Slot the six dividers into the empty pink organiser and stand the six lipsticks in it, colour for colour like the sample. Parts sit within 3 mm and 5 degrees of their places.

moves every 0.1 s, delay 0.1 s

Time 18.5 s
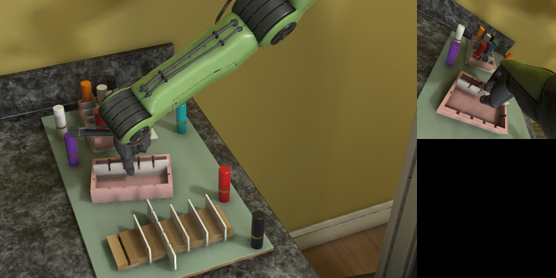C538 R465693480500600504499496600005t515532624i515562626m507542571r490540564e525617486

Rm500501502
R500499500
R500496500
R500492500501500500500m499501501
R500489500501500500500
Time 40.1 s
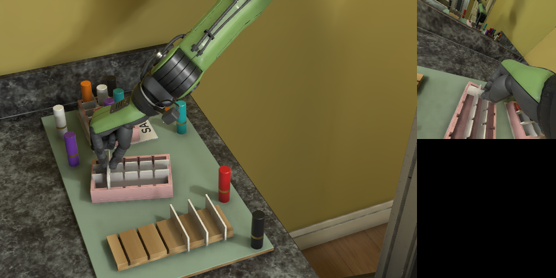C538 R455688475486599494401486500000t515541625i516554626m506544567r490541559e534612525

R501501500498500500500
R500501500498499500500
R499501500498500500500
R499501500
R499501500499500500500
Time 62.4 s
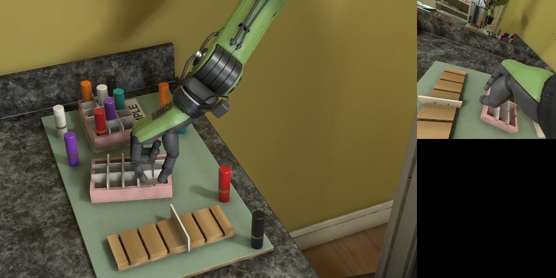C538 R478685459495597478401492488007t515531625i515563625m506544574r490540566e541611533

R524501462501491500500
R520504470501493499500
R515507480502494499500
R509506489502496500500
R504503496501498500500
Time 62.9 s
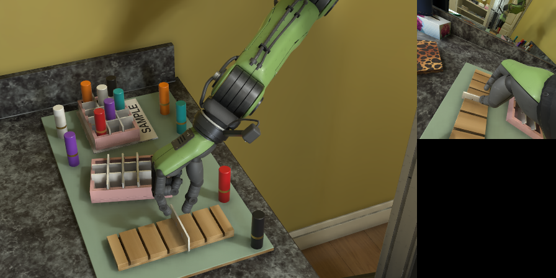C538 R489687443498598481404493473007t515531625i515563625m506544574r490540566e550623522

hold
hold
R501508500500500499500t500505500i501496500
R501515500t500506500
R500515500500500499500t500506500i501496500
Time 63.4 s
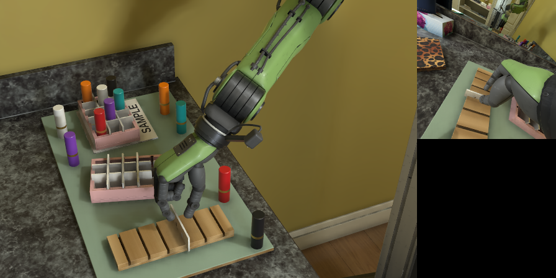C538 R489689442499598481404494472004t515533625i516561625m506544574r490540566e551624520

R500511500t500506500i500496500
R500506500t500505499i500496500
Rt500505499i500496500
Rt500504500i501495500
Rt500502499i500497499
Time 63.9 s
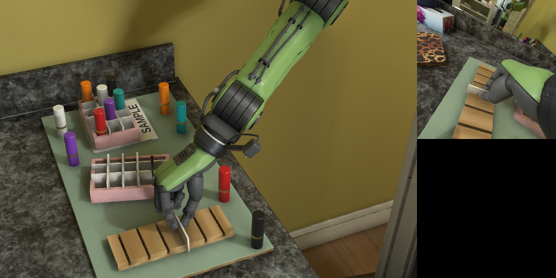C538 R489694442500598481404495472000t515540624i516556626m506544574r490540566e552625518

Rt501506498i501494498m500500498r500500498
Rm500500497r500500497
Rt500508498i501494498m500500497
R500499500t500507498m500500497r500500497
R500497500m500500497r500500497
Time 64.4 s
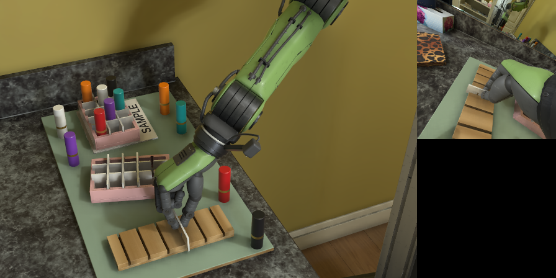C538 R489693442500598481404495472000t515541624i516555626m506544571r490540563e552625518

R500495500m500500497
R500491500
R500488501500500501500m500500498r500501499
R498482505499502501500
R495478513499505501500
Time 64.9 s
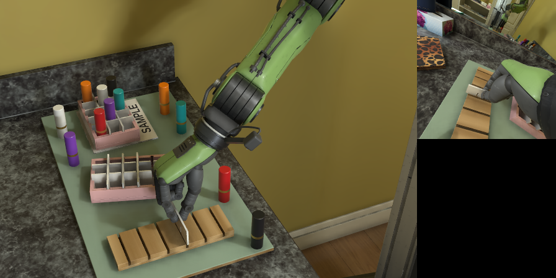C538 R489689443499598481404494473000t515541624i516555626m506544567r490541560e551624520

R489482528501507501500
R484489541503508501500
R481494547504509501500
R481497547504509500500
R484499543504509500500
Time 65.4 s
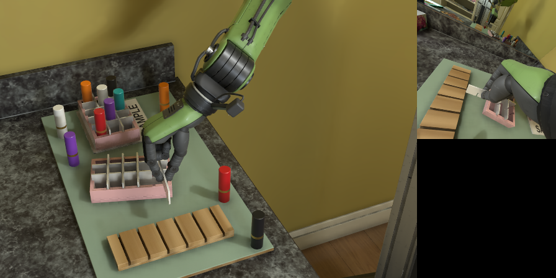C538 R481682462495599485401493487000t515541624i516555626m506544567r490541560e542612533

R487499536504508500500
R491499528502507500500
R494500519500506500500
R497500510500504500500
hold
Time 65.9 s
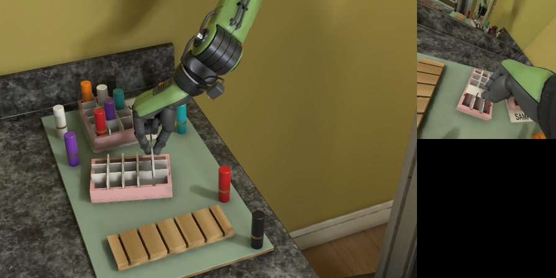C538 R476681478493599489400493500000t515541624i516555626m506544567r490541560e536600541

hold
hold
hold
R499502499
R499504499
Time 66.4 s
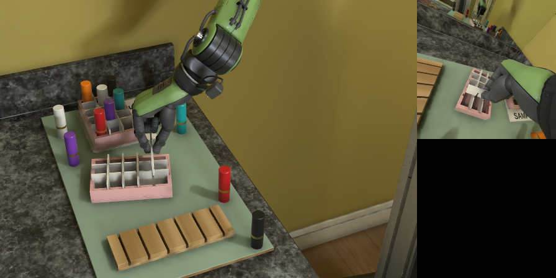C538 R476681478493599489400493500000t515541624i516555626m506544567r490541560e536599541

R499505500500499500500
R500505500
R500507500499500499500
R500509500
R500509499
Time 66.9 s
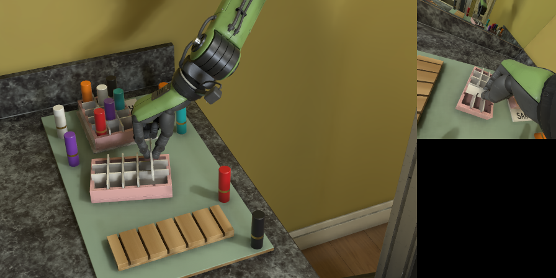C538 R475685478494599489400494500000t515541624i516555626m506544567r490541560e537602540

R500508499
R500505499
R500502498500500500500
R500501499498500500500t502506498m500500499r500501499
R500502500
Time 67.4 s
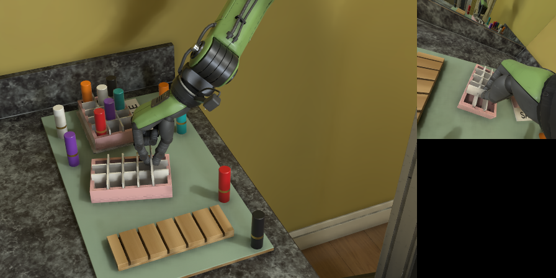C538 R475688478495599488400495500000t515541624i516555626m506544567r490541560e539606538

R501502501498500500500
R501501500498500500500
R500501500498500500500
R499501500
R499501500499500500500
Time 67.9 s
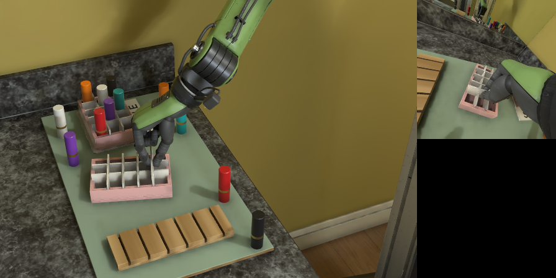C538 R475689478495599484400495500000t516541624i516555626m506544566r490542559e539605538

R499501500498500500500
R500504501
R501508502499500499500
R501510501
R500509500
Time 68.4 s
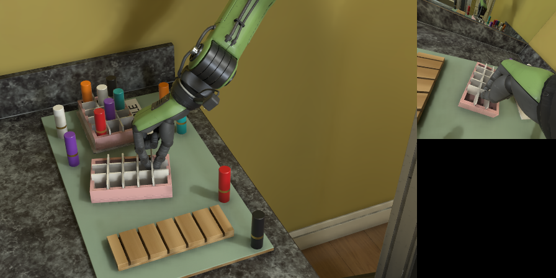C538 R475692479496598482400496500000t516541624i516555625m506544566r490542559e540606538

hold
R501501500
hold
hold
Rt501505499i501495499
Rt500502500i500498500
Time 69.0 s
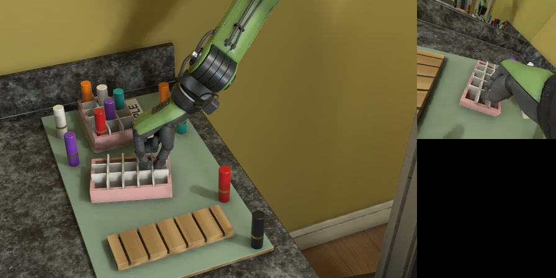C538 R475693478496598482400496500000t516541624i516555626m506544566r490542559e541608537

Rt500499500i500501500
Rt500498500i500502500
Rt500496499i499503499
Rt500495500i499504500
Rt500492500i499506500m500499503r500499503
Ri500504500m500499505r500499505
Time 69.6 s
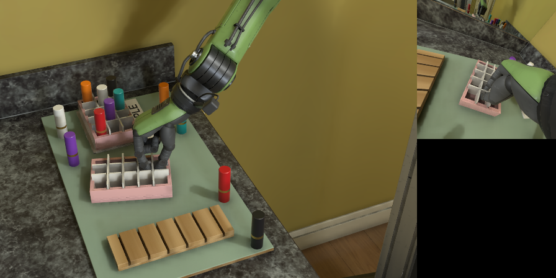C538 R475693479496598482400496500000t515538624i516558625m506544566r490542559e541608537

Rm500500505r500499505
Ri500501500m500500505r500499504
Rm500500502r500499503
Rm500500502
R500499500m500500501
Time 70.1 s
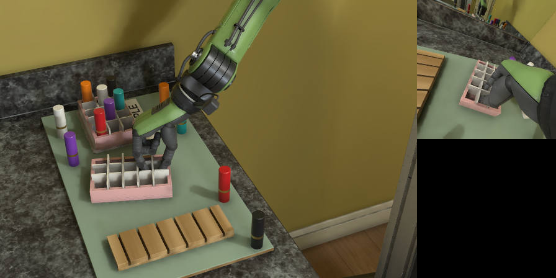C538 R475693478496598482400496500006t515531625i516562625m506543573r490540565e541608537

R500497500
R500494500m500500501
R500490500
R501489501
R501492500
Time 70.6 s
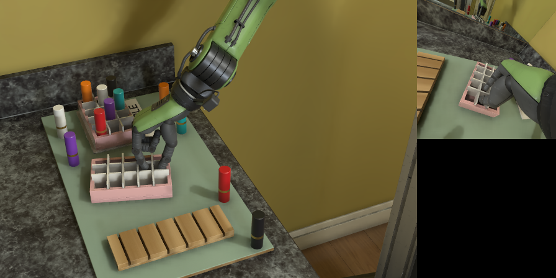C538 R475691478496598482400496500006t515531625i516562626m507543574r490540566e540606538

R500497500500500500500
hold
hold
R498491500501500501500t499496500i499504500
R494482501503499502500t499491500i499509500
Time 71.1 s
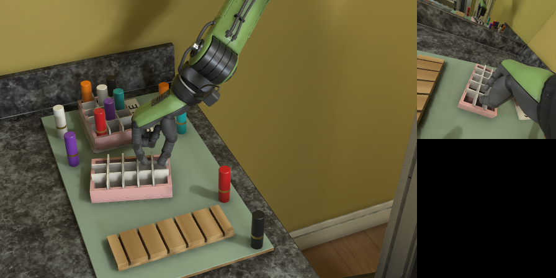C538 R475688479495598482400495500006t515531625i516562626m507543574r490540566e539604539

R484479505507497505500
R474480510511495507500
R466485515514496507500i500502500
R461490519515498507500
R459494522515500506500
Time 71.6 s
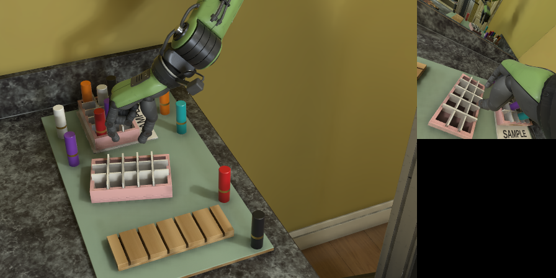C538 R462679485486599500401486492019t514523624i515571626m507543574r490540566e531596540

R458496524515501505500
R458497525515503504500
R458496526515505502500
R459497528515507500500
R461498530514508498500
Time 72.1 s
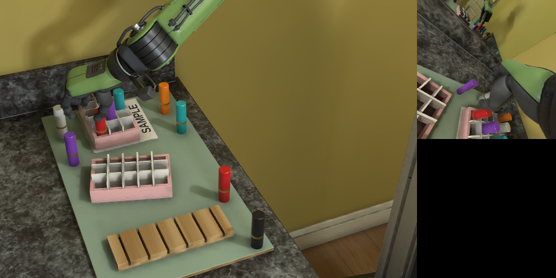C538 R439677500480594529402481493020t514522624i515571626m507543574r490540566e526601530

R467498529513508495500
R475499526512507493500
R484501520509504492500
R492503514506502493500
R497502507503501496500
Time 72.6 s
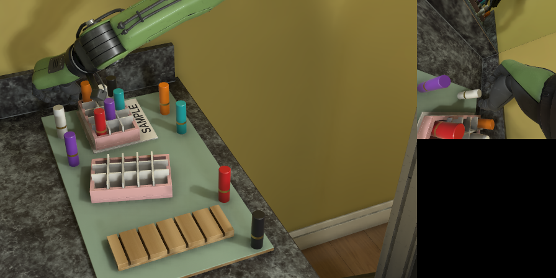C538 R426678513495587549400494501020t514522624i515571626m507543574r490540566e518605510

hold
hold
R499509499500494500500t501505500i500495500
R498517498499488500500t501506500i500494500
R499517498499489500500i500494500
